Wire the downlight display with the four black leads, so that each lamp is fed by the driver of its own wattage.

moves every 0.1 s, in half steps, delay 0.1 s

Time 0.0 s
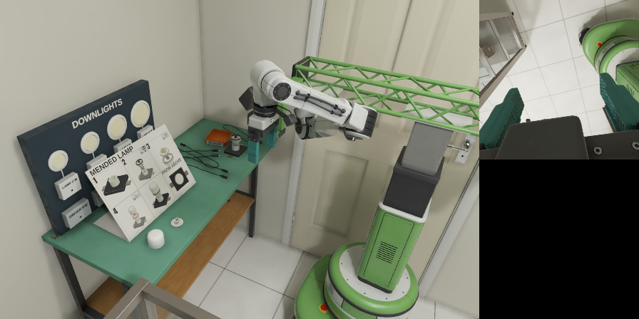C533 R517634464500600500554500584094e589613479

hold
R500496500
R500490500e500490500
R500480500e500480500
R500472500e500470500
R500464500e500464500
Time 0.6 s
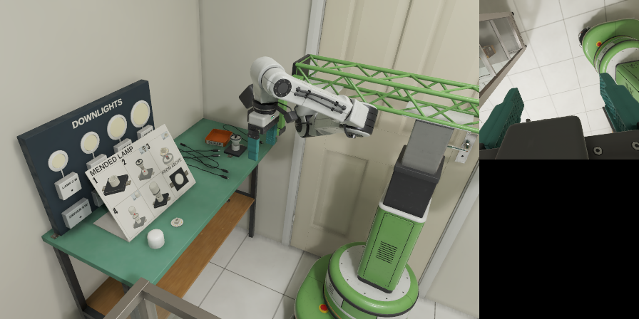C533 R517631464500600500554500584094e589611479

R500454500e500458500
R500446500e498454501
R500450500e498454501
R502456501e500458500
R502458501e502458501
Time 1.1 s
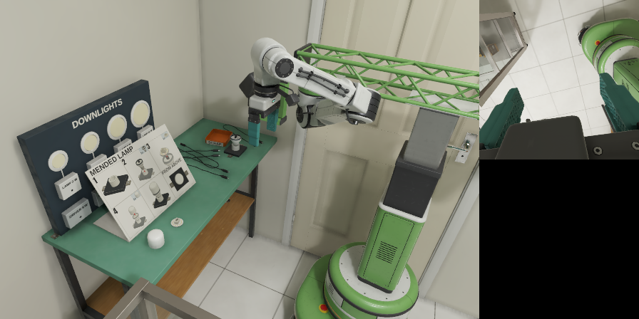C533 R517618464500600500554500584094e588600479

R500458500e500458500
R500456500e500458500
R500458500e500458500
R500458500e500458500
R500460500e500458500
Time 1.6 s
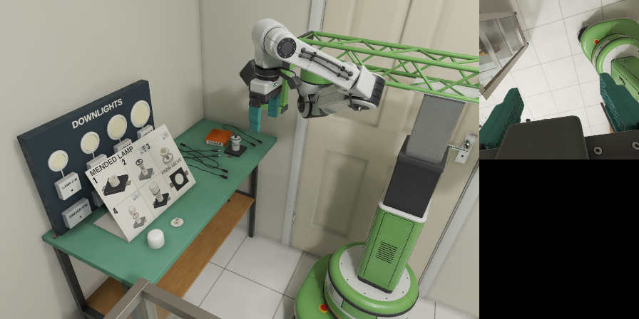C533 R517607464500600500554500584094e588589479

R500456500e500458500
R502458501e500458500
R499460502e500460500
R500462500e500462500
R500462500e500462500
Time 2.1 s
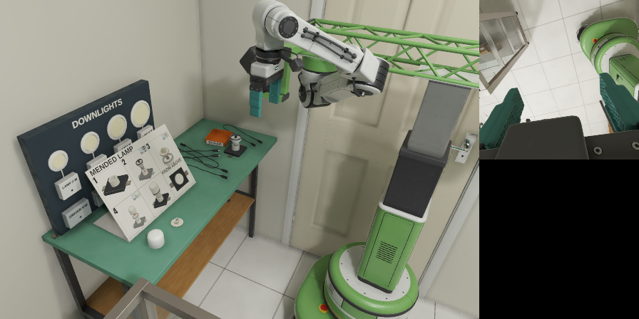C533 R517596464500600500554500584094e588578479

R500462500e501462498
R500456500e500458500
R500456500e500456500
R502456501e500456500
R502456501e500456500
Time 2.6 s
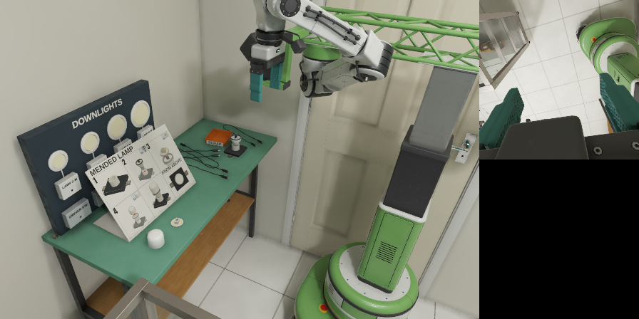C533 R517585464500600500554500584094e588567479

R500456500e500458500
R500458500e500458500
R500460500e500460500
R500462500e500460500
R499466502e502462499
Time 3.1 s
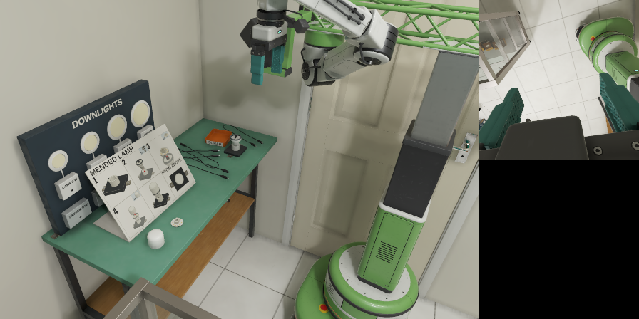C533 R517574464500600500554500584094e588556479

R499474502e505468497
R502484501e503482497
Re500494500
R500498500
hold
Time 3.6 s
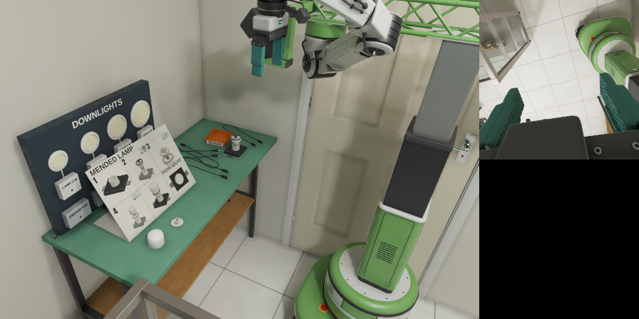C533 R517570464500600500554500584094e589549479

hold
hold
B500501500
B503507500
B506517500
B509527500
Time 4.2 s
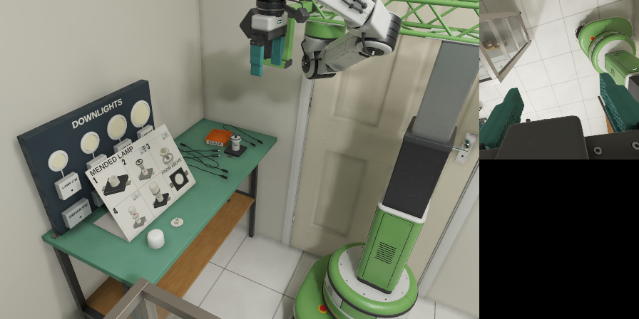C533 R516569463500600500554500584094e588549478

B513536500
B516543500
B518549500
B519554500
B519556500
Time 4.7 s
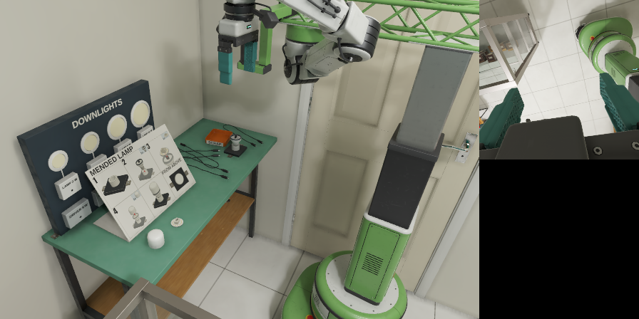C533 R496570448500600500554500584094e570549464

B519555500
B519552500
B517548500
B515542500
B512533499
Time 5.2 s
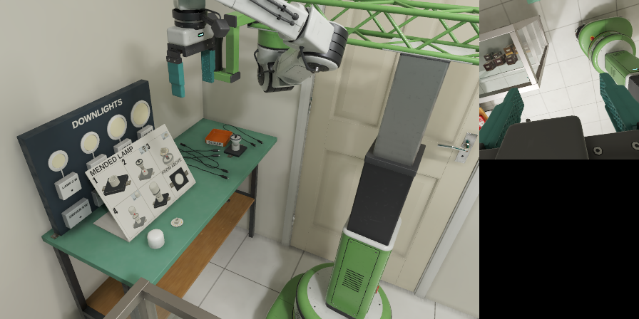C533 R472570429500600500554500584094e546549445

B508523499
B504513500
hold
hold
hold
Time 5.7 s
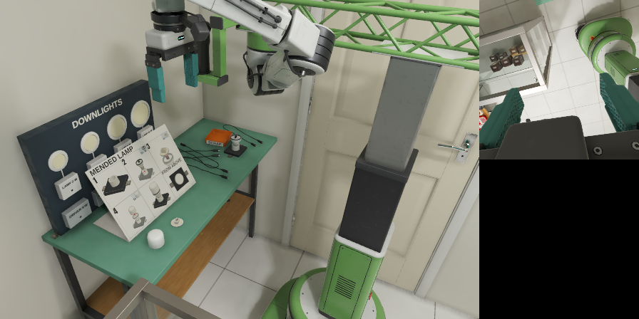C533 R465570423500600500554500584094e537549438

hold
hold
hold
R493496494492504498500 B500500500
R484490483484508497500
R469480470472512496500
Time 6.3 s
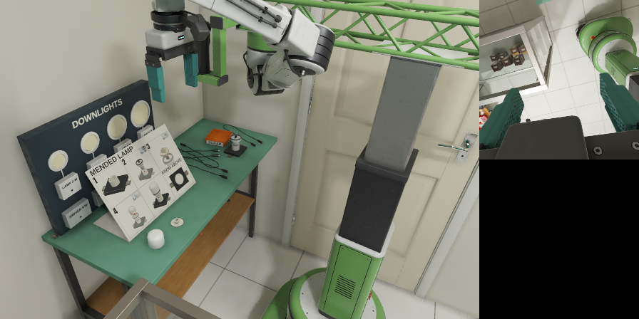C533 R465569423501600498555501584094e536549439

R458472458462518495500e462474509
R447466453454522493500e453484505
R441462451450522493500e448492501
R437456452450524493500e448498499
R433452453449524495500e448502499
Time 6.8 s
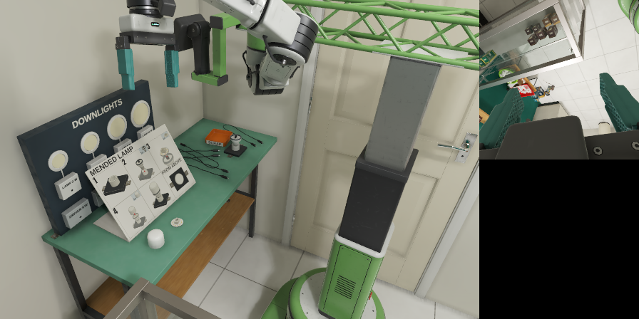C533 R453562412502593465568525569094e526544440

R430452454451524496500e454502501
R431454459455522497500e460502501
R444462471465518500500e468506497
R462476480475512501500e482508497
R482488490487506500500
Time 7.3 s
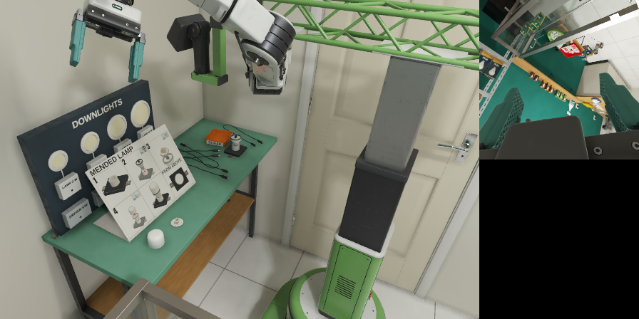C533 R436551402494573432580544541094e514545440

hold
R500498500
hold
hold
R485494495492506500460
R464488489483512501460
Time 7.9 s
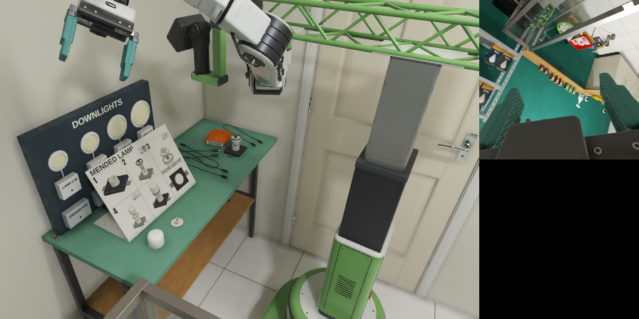C533 R433549400492568428581547535094e513545440

R432482482472520504460
R409478477464526508460e466528488
R391486480461530513461e457554477
R385496487461532520500e462568472
R388510498465532527500
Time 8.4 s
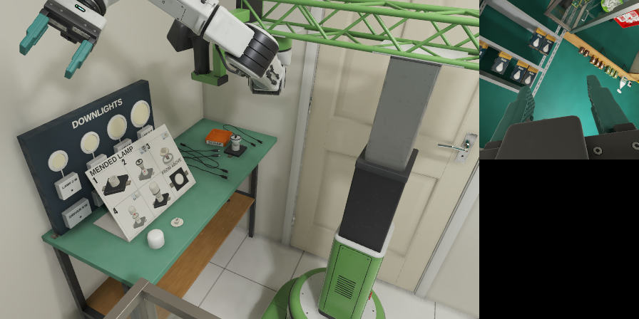C533 R412546396471545415581558503061e505551438

R396520507469532535500
R409530517476530539500
R423536527483526543500
R440536534488522548500
R453536538492516550500
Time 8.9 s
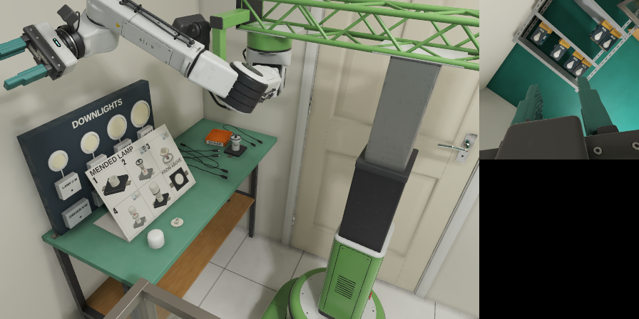C533 R388553400441511420554579471044e500569432

R468532543495512551500
R479526550499508552500
R487518557502502555500e465582504
R489512566504496556500e448574514
R489504578507492554500
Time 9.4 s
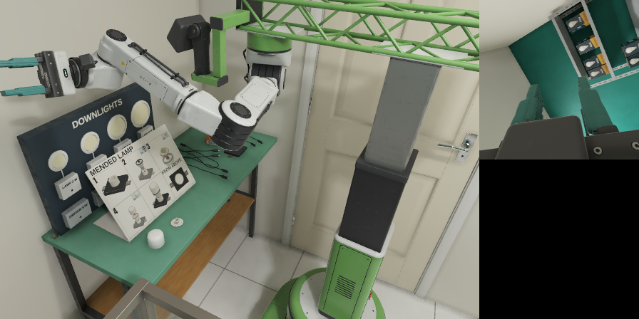C533 R381560413438480424510594467044e495592430

R488496588509488553500
R487494598514486550500
R490496603519486549500
R493500607524486545500e393514572
R495504607529486542500e393518585
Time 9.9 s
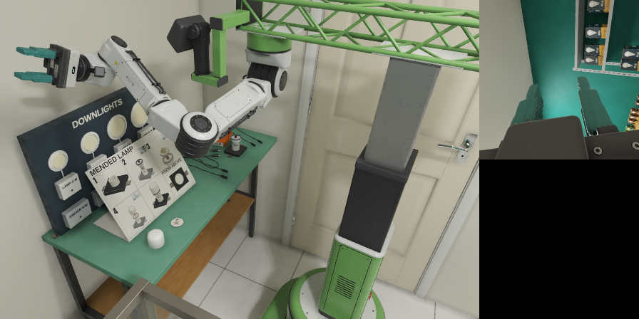C533 R378559438459467415468592479044e472605441

R498512604534486539500e393544606
R503526601539486537500e401566623
R509538597542484533500e413572637
R511546595543484532500e425582659
R514558592542482527500e441586683
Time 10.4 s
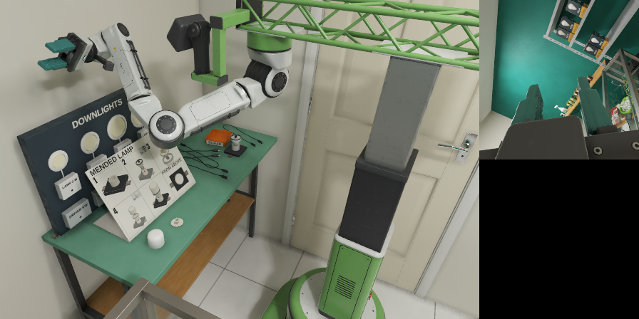C533 R379565464479487403439579503044e447618469

R519570589543480525500e461578695
R526578587545476524500e479558696
R529584586546474522500e495538693
R531588584544470519500e511520689
R531592584542468519500e523502682
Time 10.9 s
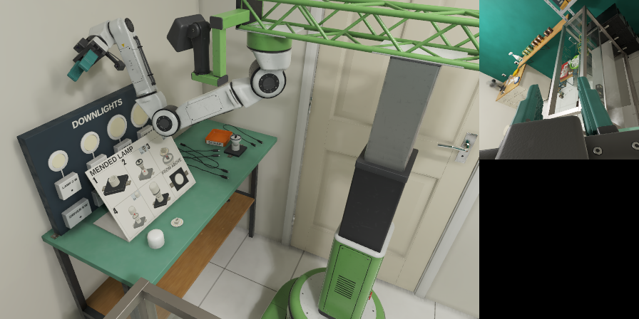C533 R386584487497524403421558517044e439635518

R531592586541468516500e533486670
R530592588542470513500e537470655
R528592590543472511500e542458640
R526592589541474508500e545450624
R523596590542480506500e546452605
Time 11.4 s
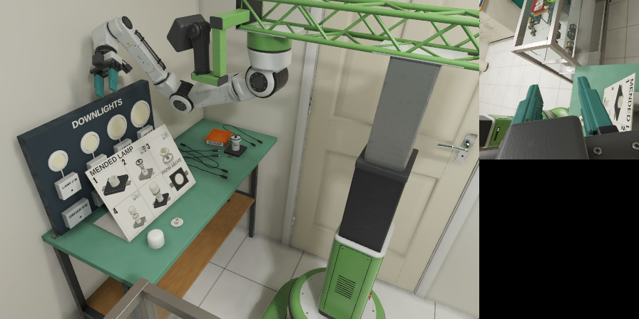C533 R394608509517559421410541511044e448631560

R519598591543486504500e547460587
R512598587542498506500e553464581
R505600581541508508500e562460581
R501604573536518513500e571468577
R500606565530526519500e575500562
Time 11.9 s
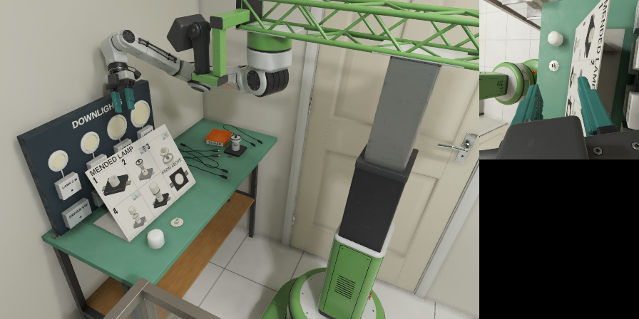C533 R398635531516584449407531522044e462620585

R502604549522532525500e581544543
R503602532513532527500e583576523
R500598513505526525500e570584504
R497594495503518518500e552578488
R497576489502510509500e530558484
